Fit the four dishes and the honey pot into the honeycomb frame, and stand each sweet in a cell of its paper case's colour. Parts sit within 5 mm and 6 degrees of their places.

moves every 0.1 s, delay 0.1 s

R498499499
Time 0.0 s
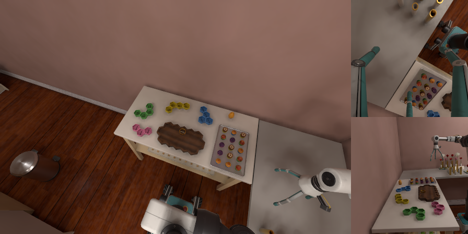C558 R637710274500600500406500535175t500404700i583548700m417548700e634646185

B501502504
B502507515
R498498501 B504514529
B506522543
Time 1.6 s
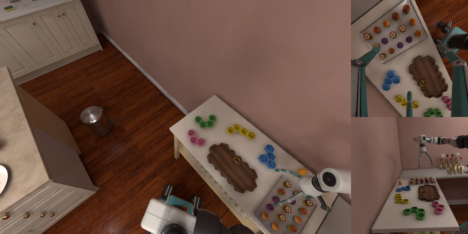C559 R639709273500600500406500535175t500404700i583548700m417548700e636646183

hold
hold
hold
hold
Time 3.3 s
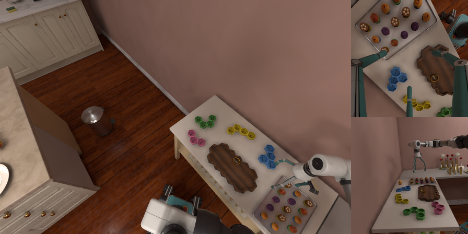C558 R646724291499600500411500545135t500426700i564537700m436537700e641655203

R522538548501509499500t500511500i490494500m510494500
R522538548501509499500t500501500i499499500m501499500
R522538548500509499500t500512500i485491500m515491500
R522539548500509499500t500502500i498499500m502499500e496523552
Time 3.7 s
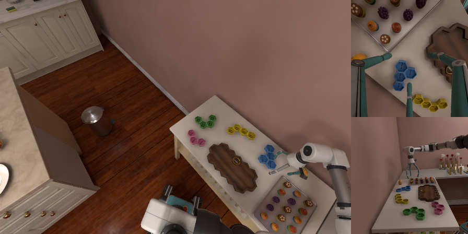C558 R654738308499600500416499555111t500439700i554531700m446531700e642665220

R522538547501508499500t500503500i497499500m503499500
R520536543501508499500
R517533537501507498500
R512525527501505498500
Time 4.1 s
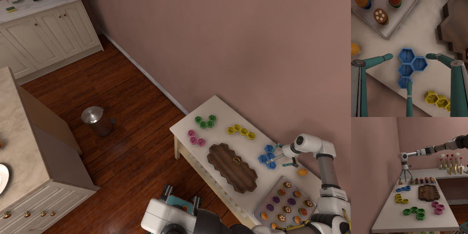C559 R663754326499600499423499564103t500442700i550529700m450529700e640675242

R508516517501503499500
R504508508
hold
hold
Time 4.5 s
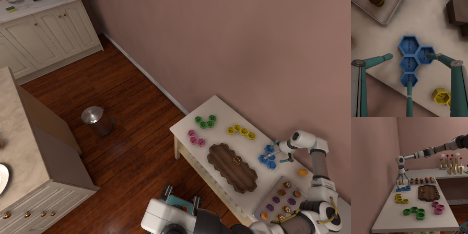C559 R667760332499600500426500567103t500442700i550529700m450529700e638677247

R498498499500500499500
hold
hold
R498500500t500502500i499499500m501499500
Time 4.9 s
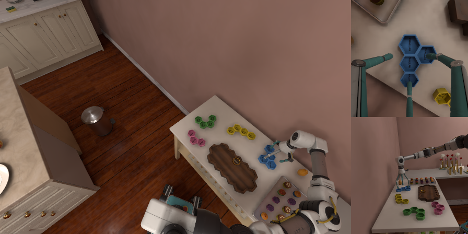C559 R667760332500600500426500567103t500442700i550529700m450529700e638677247

R498502500500501500500t500504500i497498500m503498500
R498504500
R498505500t500504500i496498500m504498500
R498506500t500504500i496498500m504498500
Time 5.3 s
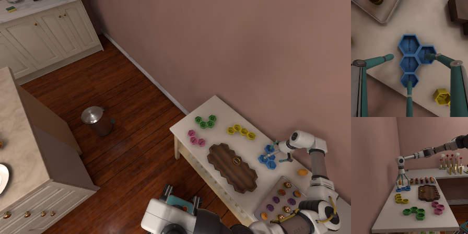C559 R667761332500600500426500568097t500445700i547528700m453528700e638678248

R498506500t500504500i496498500m504498500
R499505499t500505500i496497500m504497500
R499505499t500505500i496497500m504497500
R499504499t500505500i496497500m504497500
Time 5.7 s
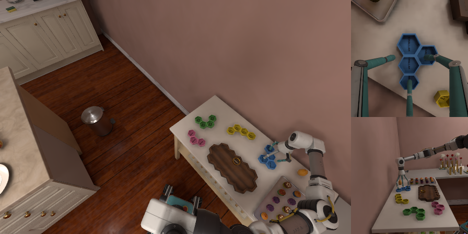C559 R667764333500600500426500568086t500451700i543525700m457525700e637679248

R498503499t500505500i496498500m504498500
R498502499t500505500i496498500m504498500
Rt500505500i495497500m505497500
Rt500505500i495497500m505497500
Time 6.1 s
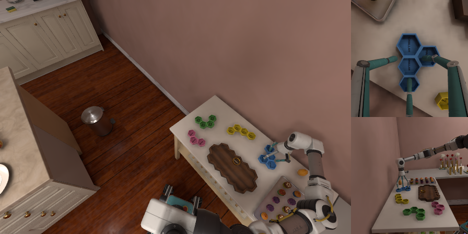C559 R666765332500600500426500568074t500457700i538522700m462522700e637679248

R499499500t500505500i495497500m505497500
Rt500506500i495497500m505497500
Rt500506500i495497500m505497500
Rt500506499i499499499m501500499
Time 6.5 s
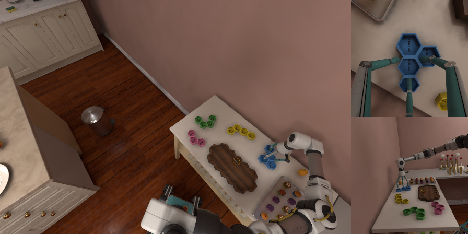C559 R666766333500600500426500568062t500464700i533519700m467519700e637679249

Rt500502499i497499499m503499499
Rt500512497i484491496m516491496
Rt500521494i470483491m529482491
Rt500528492i462478487m537478487
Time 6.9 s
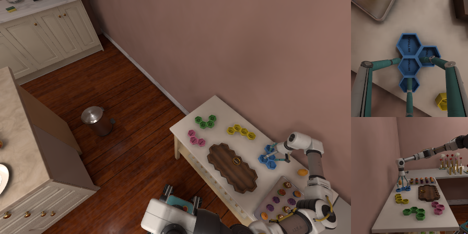C559 R666766333500600500426500568058t500467699i532518699m468518699e637679249

Ri463479487
hold
Rm537479487
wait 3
R498497499
R497496499
hold
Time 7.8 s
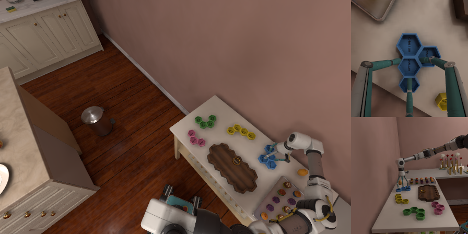C559 R666766333500600500426500568057t500468698i531518699m469518699e637679249

R498496499
hold
hold
R498498499
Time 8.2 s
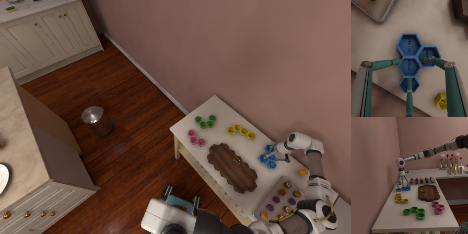C559 R666765332500600500426500568057t500468698i531518699m469518699e637679248

R498497499
R498494499
R498490499500499500500
R494486499500494500500
R489484498500486500500
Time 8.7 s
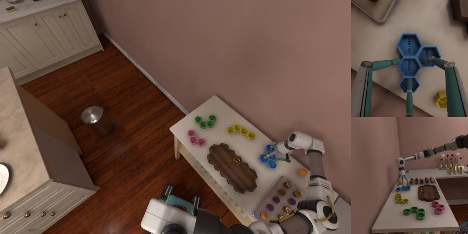C559 R666763332500600500426500567057t500468698i531518699m469518699e637679248

R482484497500475500500
R476486496500467500500
R473489495500461500500
R470491495500458500500
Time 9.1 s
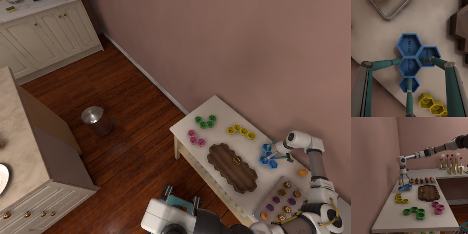C559 R660759332500600500409500542057t500468698i531518699m469518699e639677245

R470493495500457501500
R470493495500457501500
R470494495500457501500
R469495495500457500500t500526493m538480487
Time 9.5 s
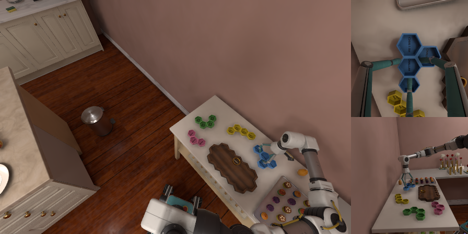C559 R649757330500600500401500484056t500468698i531518699m469518699e640676241

R470496494500457500500
R470496494500457500500
R470496495500456501500
R469496495500456501500
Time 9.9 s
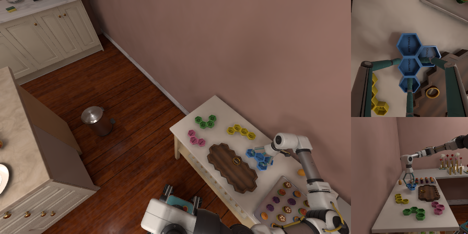C559 R640756328500600500418500442056t500468698i531518699m469519699e640675239

R470497496500456501500
R470497495500457500500
R470497495500457500500
R470497495500457500500i462480487m537479487
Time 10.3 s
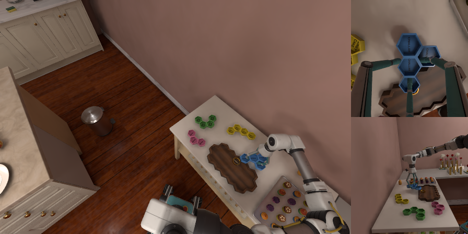C559 R630756327500600500459500409056t500468698i531518699m469519699e640675239

R470497495500457500500e501497501
R470497495500457500500
R470497495500456500500
R470497495500456501500
